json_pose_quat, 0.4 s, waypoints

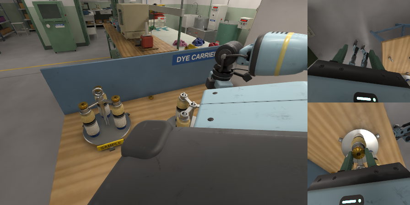R 83 -599 219, 0 0 -100, -39 92 0, 35. L 398 253 317, 0 1 -100, 31 -95 -1, 64. Base. Head -66 38. Camera 124 -79 577, 32 -72 -61, -91 -41 0
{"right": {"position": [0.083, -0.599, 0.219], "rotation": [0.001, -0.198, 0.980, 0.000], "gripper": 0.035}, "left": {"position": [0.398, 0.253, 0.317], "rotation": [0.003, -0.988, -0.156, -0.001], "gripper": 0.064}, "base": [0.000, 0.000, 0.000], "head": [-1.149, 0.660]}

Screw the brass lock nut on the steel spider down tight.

{"right": {"position": [0.082, -0.599, 0.219], "rotation": [0.001, -0.194, 0.981, 0.001], "gripper": 0.050}}
